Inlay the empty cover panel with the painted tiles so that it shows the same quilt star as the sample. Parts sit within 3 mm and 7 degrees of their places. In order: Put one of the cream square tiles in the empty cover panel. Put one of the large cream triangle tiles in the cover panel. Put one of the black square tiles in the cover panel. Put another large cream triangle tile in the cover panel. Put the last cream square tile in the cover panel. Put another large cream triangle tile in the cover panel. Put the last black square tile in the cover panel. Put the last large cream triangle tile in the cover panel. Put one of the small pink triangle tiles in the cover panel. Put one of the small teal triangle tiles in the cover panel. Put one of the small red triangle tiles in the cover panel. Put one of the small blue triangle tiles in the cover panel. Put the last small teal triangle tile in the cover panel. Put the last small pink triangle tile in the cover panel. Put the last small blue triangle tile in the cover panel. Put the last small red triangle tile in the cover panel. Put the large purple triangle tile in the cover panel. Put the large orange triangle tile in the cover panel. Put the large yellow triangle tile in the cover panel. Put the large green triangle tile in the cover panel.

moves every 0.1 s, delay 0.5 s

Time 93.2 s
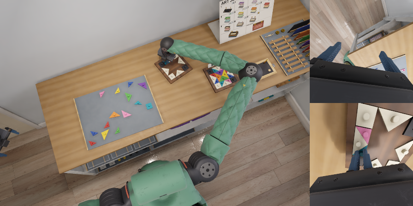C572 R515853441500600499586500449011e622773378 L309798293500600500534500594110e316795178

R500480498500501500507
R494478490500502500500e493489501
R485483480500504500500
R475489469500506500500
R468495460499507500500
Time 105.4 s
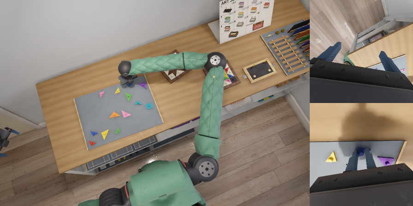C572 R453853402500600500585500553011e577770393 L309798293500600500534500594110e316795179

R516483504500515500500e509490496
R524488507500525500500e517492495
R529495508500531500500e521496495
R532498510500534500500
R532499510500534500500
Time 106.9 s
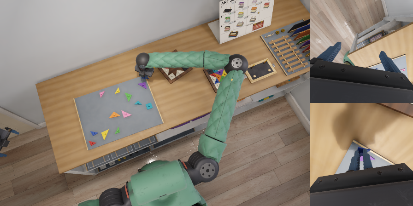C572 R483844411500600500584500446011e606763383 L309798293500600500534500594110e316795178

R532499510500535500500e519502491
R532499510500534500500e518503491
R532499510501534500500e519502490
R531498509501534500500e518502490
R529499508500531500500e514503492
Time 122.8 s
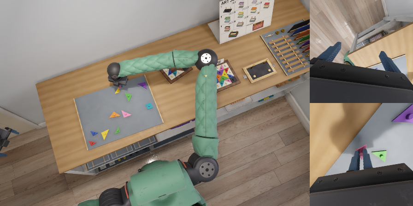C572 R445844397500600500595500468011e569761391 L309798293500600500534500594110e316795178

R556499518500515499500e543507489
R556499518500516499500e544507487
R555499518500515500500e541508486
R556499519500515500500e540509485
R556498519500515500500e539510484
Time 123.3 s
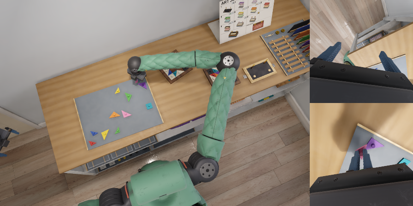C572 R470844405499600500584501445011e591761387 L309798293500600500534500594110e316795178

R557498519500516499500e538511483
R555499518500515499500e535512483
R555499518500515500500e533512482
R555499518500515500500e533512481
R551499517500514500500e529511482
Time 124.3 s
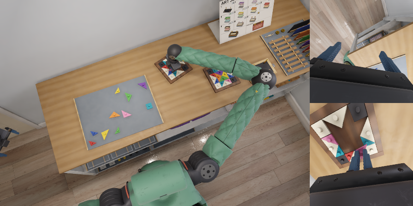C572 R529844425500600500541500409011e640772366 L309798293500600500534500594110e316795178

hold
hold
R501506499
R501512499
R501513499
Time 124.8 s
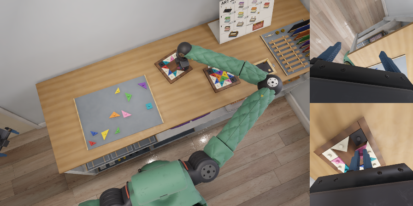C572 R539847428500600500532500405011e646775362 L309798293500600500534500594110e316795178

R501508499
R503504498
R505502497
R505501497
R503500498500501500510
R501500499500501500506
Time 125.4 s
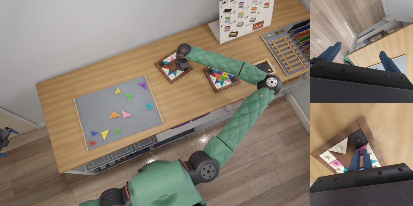C572 R539851428500600500532500405011e645776362 L309798294500600500534500594110e316795179

hold
hold
R501497499
R501489499
R500481498500499500507
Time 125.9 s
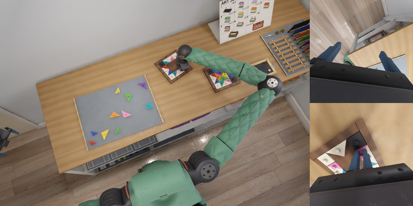C572 R540853428500600500531500405011e646777362 L309798293500600500534500594110e316795178

R492479492
R481482485500498500500e489489507
R469489476500496500500e482487512
R461495469500495500500e477486515
R459499465500495500500e474488517
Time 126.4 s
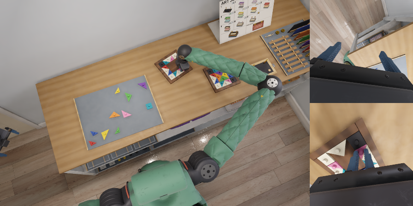C572 R540851427500600500531500405017e647777361 L309798293500600500534500594110e316795178

R458498465500495500500e472488518
R457498464500494501500e469488519
R459499466500494501500e466489519
R458499466500495501500e464488519
R457499465500495500500e461488520
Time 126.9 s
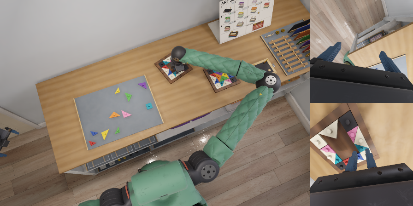C572 R526845417501600500536500407024e639770366 L309798293500600500534500594110e316795179

R458499465500495500500e459488519
R459499465499495501500e456490518
R458499465499495501500e455489517
R458499465500494501500e452490517
R458499465500494500500e450491516
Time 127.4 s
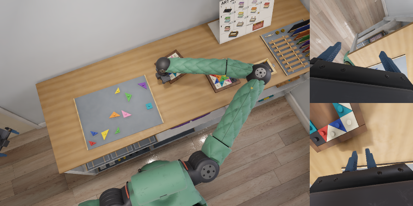C572 R504844399500600500545500411024e623763375 L309798293500600500534500594110e316795178

R458498465500495500500e448493515
R457499465500495501500e448493513
R458499466500495501500e447493511
R458499466499495501500e446494509
R458499465499495500500e443495507
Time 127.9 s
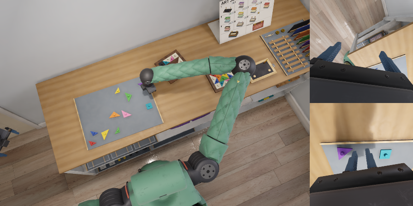C572 R483845383500600500553500415024e606758381 L309798293500600500534500594110e316795179

R458498466500495501500e443497505
R458499465500494501500e443497503
R458498465500494501500e442498501
R459499466500495500500e443500499
R458498465500495500500e441500496
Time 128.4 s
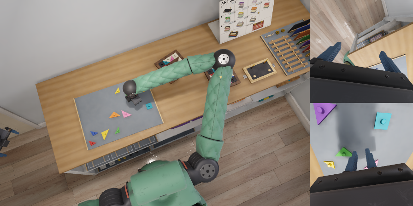C572 R458845364500600500561500421024e574752387 L309798293500600500534500594110e316795179

R459499465500495501500e443502494
R458498466500494501500e444503492
R458499465500494501500e443505490
R458499465500495501500e444505488
R459499466500495500500e444506486
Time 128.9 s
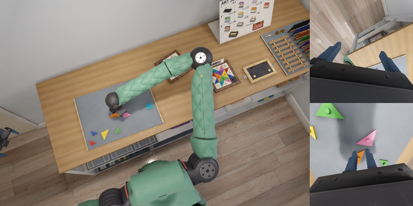C572 R438844348501600500568500427024e551750387 L309798293500600500534500594110e316794179

R463498469500495500500e451507486
R468499473500496501500e458508487
R477502481500497501500e469509491
R484504487e476509494
R493504494e486507497
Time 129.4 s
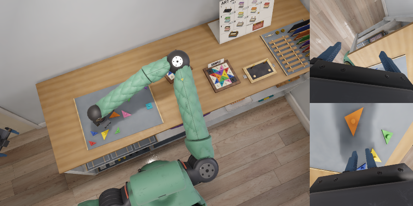C572 R416845330500600500575500434024e523749382 L309798293500600500534500594110e315794179

R499501497
hold
hold
hold
hold
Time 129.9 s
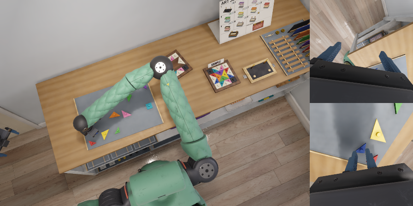C572 R400846318501600500579500438024e504751376 L309798293500600500534500594110e315794179

R501509500
R501517500
R502516499
R502508500
hold
R501500499
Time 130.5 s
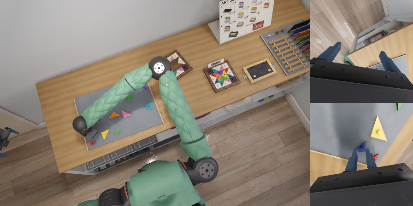C572 R399846318500600500579500438024e504751376 L309798293500600500534500594110e315794179

R501499499500500500476
hold
hold
hold
R501497499
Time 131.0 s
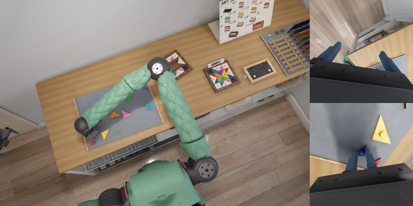C572 R400853318500600500579500438024e503754377 L309798293500600500534500594110e315794179

R501489499
R503480501
R511479508
R521483517
R532489526499499500500e535499514
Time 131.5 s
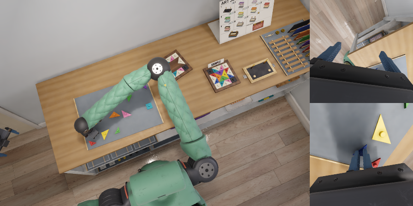C572 R400853318501600500579500438011e503754377 L309798293500600500534500594110e315794179

R540494533e544501517
R545498536500499500500e548503517
R545499537e549506516
R543499536e548506513
R543498536e548507511
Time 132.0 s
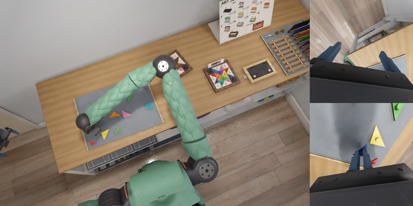C572 R407845324500600500579500439011e514751380 L309798293500600500534500594110e315794179

R545498537e550507509
R545499536e550508507
R544499536500499500500e550509505
R545499537e551510503
R545498537e550510501
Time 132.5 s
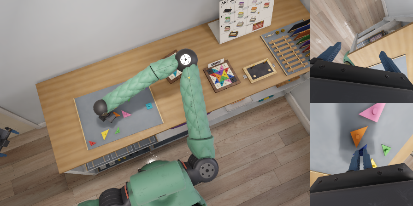C572 R427845341500600500580500440011e536751386 L309798293500600500534500594110e315794179

R544498536e548510499
R544499537e547511497
R545499537e547512495
R545499536500499499500e545514494
R544499536e543512492
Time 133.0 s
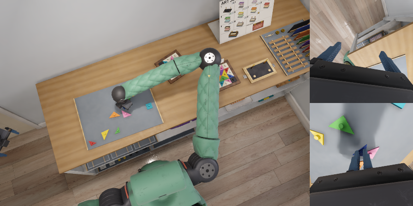C572 R452844362500600500580500440011e571755389 L309798293500600500534500594110e316794179

R544499536e541512491
R544498537501500500500e540512489
R544499537e538513489
R545499536501499500500e536514488
R544498536e532513488
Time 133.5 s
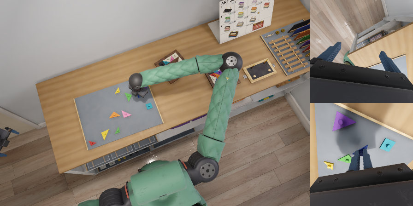C572 R473844379500600499581500441011e593759386 L309798293500600500534500594110e316795179

R544499537e531512487
R544499537e529511487
R545499537e525512488
R545499536500499500500e523511488
R544499535
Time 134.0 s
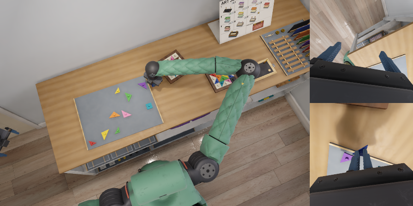C572 R497844400500600500581500442011e620767377 L309798293500600500534500594110e316795178

R544498537
R543499536
R540499533e510507494
R534500527e508505495
R526504520501499499500e504504498
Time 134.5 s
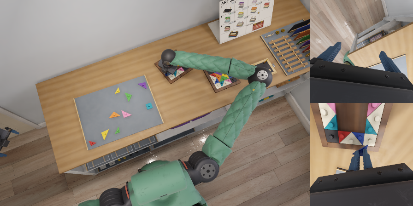C572 R518844417500600500582500442011e633771371 L309798293500600500534500594110e316795178

R518509514
R509507507
hold
hold
hold
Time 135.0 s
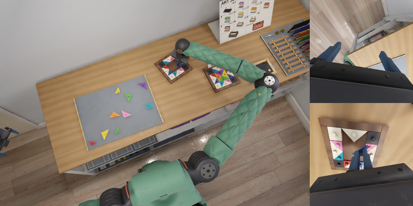C572 R539845435500600500582500443011e643777364 L309798293500600500534500594110e316795178

hold
R501505499
R501511499
R501512499
R502508499
R504505500
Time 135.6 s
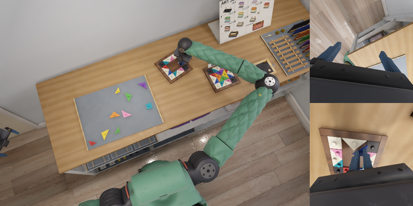C572 R541847436501600500582500443011e644778364 L309798293500600500534500594110e316795178

R506502501
R506502501
R503501500500500500510
R502500500500500500506
hold
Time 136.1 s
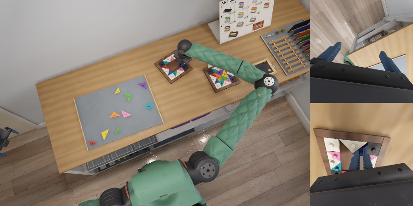C572 R541852436500600500582500443011e644780364 L309798293500600500534500594110e316795178

hold
R500497499
R500489499
R499480498500500500507
R492479491e495490502
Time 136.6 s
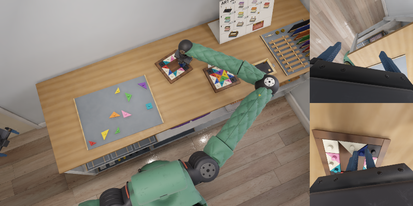C572 R542853437500600500582500443017e645780364 L309798294500600500534500594110e316795178

R482483481500499500500e491489505
R471490471500498500500e487489508
R463494464
R460498460500498500500
R460499461500497500500
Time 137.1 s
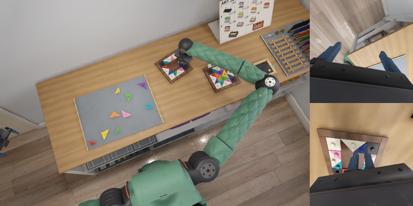C572 R542848436500600500582500443017e645779364 L309798293500600500534500594110e316795178

R460500461499497501500e474490516
R459499460499497501500e470488517
R459498459e469488517
R460499460500498500500e467491518
R460499460500497500500e464489518
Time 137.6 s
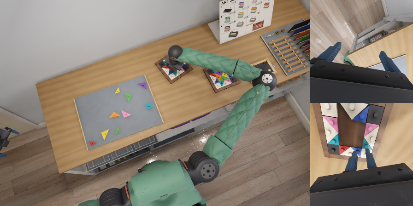C572 R524844420501600501584500446024e639774367 L309798293500600500534500594110e316795178

R460500460e462489518
R460499460499498501500e460489517
R459499460499497501500e456489517
R459498460500497501500e453488516
R460498461500498501500
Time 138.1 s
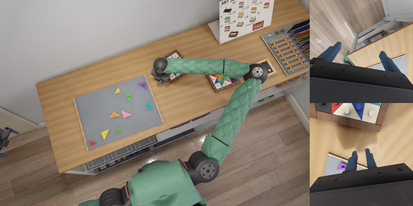C572 R500844398501600501587499450024e623767376 L309798293500600500534500594110e316795179

R460499460500498500500
R460499460500497500500e447492513
R460499461500497501500e446491510
R459498460499497501500e443491508
R460499460e443494507
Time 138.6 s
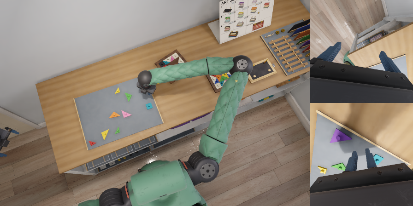C572 R478844378500600500589500454024e601761384 L309798293500600500534500594110e316795179

R460499460500498500500e441495505
R461499461500497501500e441496502
R460498461500497501500e441496500
R461499461500498501500e441498498
R459499460500498500500e438499495
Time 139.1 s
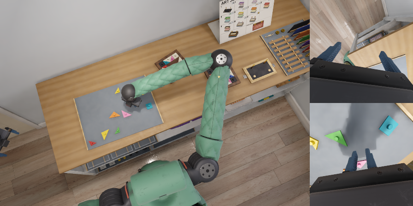C572 R457844357500600500591500458024e574755388 L309798293500600500534500594110e316795179

R460498461500497500500e440500492
R459498460500497501500e440501490
R459498460500498501500e441501488
R461499460499498501500e442502485
R460499460499497501500
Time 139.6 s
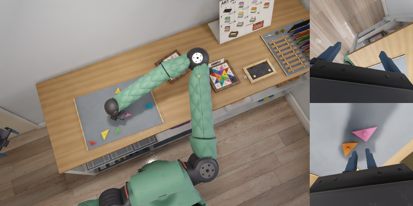C572 R435845337501600500592500462024e545751388 L309798293500600500534500594110e315794179

R460499460500497501500
R464499465500498500500
R469499469500498500500
R478502477
R486505485500499501500e477506490
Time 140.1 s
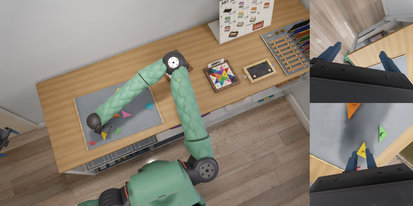C572 R413844317500600500594500466024e515750380 L309798293500600500534500594110e315794179

R494504492
hold
hold
hold
R501508500
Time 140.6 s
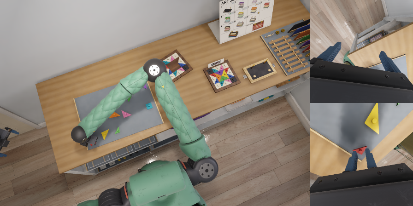C572 R399846303501600500595499469024e497752373 L309798293500600500534500594110e315794179

R500517500
R501516500
R501507500
R502502499
R501501499
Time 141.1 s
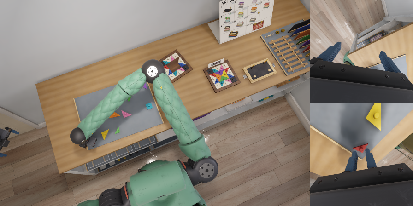C572 R398846302500600500595500469024e496752372 L309798293500600500534500594110e315794179

hold
R501499500
R501498500500500500476
hold
hold
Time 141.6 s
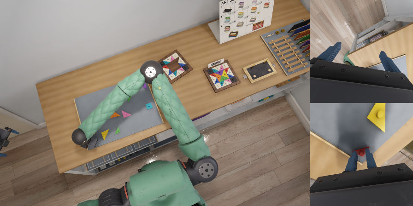C572 R398852303500600500595500469024e494755373 L309798293500600500534500594110e315794179

R502499499
hold
hold
R501497500
R501489500
R502481501
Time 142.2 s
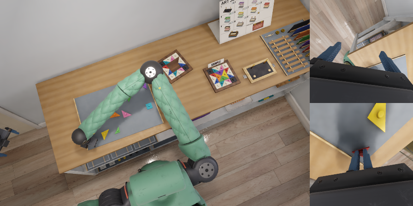C572 R398853303500600500595500469011e494755373 L309798293500600500534500594110e315794179

R510479508500503500500
R519482518500506500500
R530489530500509500500e534493514
R536495538500511500500e542495517
R539497541500512500500e546498518
R541498542500513500500e548500517
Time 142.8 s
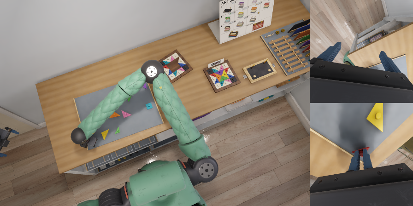C572 R399847304500600500595500468011e497753373 L309798293500600500534500594110e315794179

R541498541500513500500
R541499541500512500500
R540499542501512499500
R539499541501512499500e547503509
R540498542500513500500e549501506
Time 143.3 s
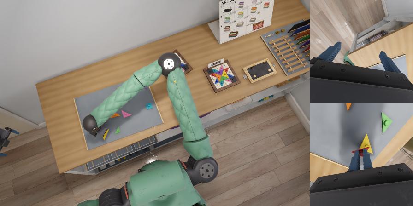C572 R417844323500600500587500450011e521749382 L309798294500600500534500594110e315794179

R540498541500512500500e549503505
R540498541500512500500e547505503
R540499542500513499500
R540499541500513499500
R539499540501512500500e544508498
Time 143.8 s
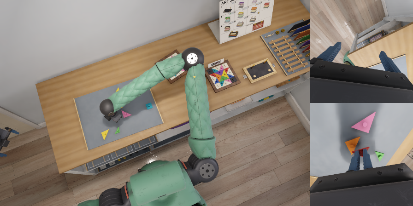C572 R437844344500600500574500432011e550749387 L309798293500600500534500594110e316794179

R540499541501512500500e543507496
R540498541501512500500e542508495
R540498541500512500500e540509494
R540499541500512500500e538509493
R540499542500513499500
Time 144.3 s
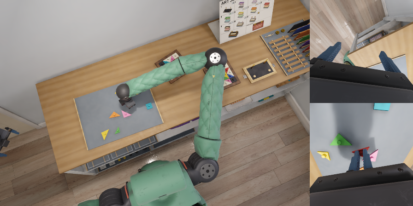C572 R456844364500600499558499419011e572751387 L309798293500600500534500594110e316794179

R540499542501513499500
R539499541501512500500
R540499541500512500500e530509491
R540499541500512500500
R539498540501512500500
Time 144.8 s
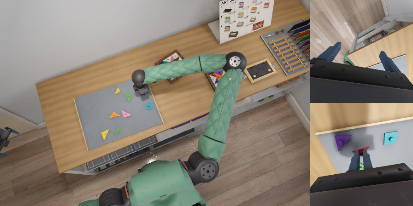C572 R476844385500600499539500408011e596754383 L309798293500600500534500594110e316795179

R540498542501513500500
R540499541500512500500e518508493
R540499541500512499500e514506494
R540498541501513499500e512507495
R540499541501513500500e511509496
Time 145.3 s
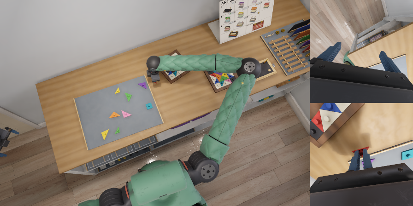C572 R499844409500600500516500401011e618761376 L309798293500600500534500594110e316795178

R539499540500512500500e509508497
R537499538500511500500e505507499
R532500532501509500500e503506500
R523505523501507500500
R515508514500505500500
